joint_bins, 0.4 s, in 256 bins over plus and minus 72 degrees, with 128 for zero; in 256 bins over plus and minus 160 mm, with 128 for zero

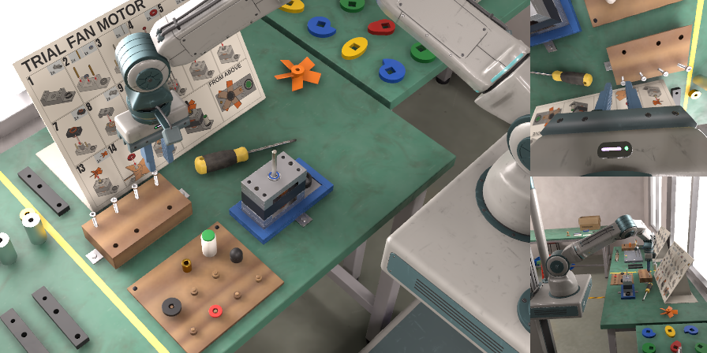R joints -5 63 54 79 -53 65 -104, 558 352 106, -1 0 -100, 16 99 0, 24. Torso joints 557. Base. Camera -168 802 1117, 45 -43 -78, -69 -72 0

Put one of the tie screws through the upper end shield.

126 131 128 124 127 130 121 55 128 128 128 128
